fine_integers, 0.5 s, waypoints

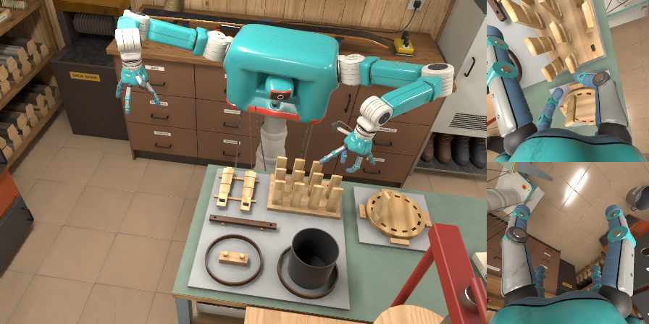R 441 -422 291, -1 -1 -100, -1 -100 1, 126, tips 0 -73 123, 72 0 123, 0 72 123, -72 0 123. L 450 300 199, 9 -17 -98, -89 -46 0, 27, tips 0 21 124, 96 0 109, 0 -20 123, -96 0 109. Base. Camera 1431 164 1060, -71 -15 -69, -25 97 5
44113,-42236,29081,31331,-128,-105,12610,0,-7255,12322,7237,0,12328,0,7238,12328,-7237,0,12328,44957,30042,19944,25933,-15730,2592,2690,0,2053,12361,9565,0,10901,0,-1977,12323,-9592,0,10856,0,0,0

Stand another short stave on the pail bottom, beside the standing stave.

44103,-42244,29099,31332,-129,-102,12610,0,-7253,12323,7235,0,12329,0,7235,12329,-7235,0,12329,44525,28515,16283,22336,-19797,2621,2693,0,2050,12365,9524,0,10932,0,-1944,12251,-9600,0,10847,-1,0,0
